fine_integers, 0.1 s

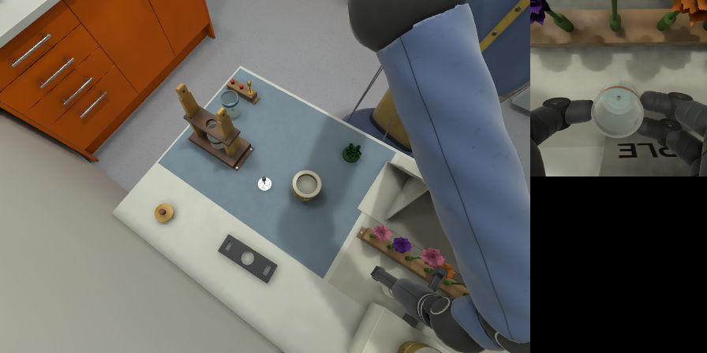R 691 351 54, -14 -2 -99, -18 98 0, 43, tips 0 -36 160, 15 31 161, -15 28 160. Base. Camera 885 102 782, -18 -27 -94, -76 65 -4
69124,35144,5388,2647,-29918,140,4311,0,-3599,15996,1517,3129,16072,-1517,2795,16041,0,0,0

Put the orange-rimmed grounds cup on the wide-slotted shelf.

69120,35171,5417,2648,-29916,134,2758,0,-3144,15792,1517,2577,15871,-1517,2507,15891,0,-9,0
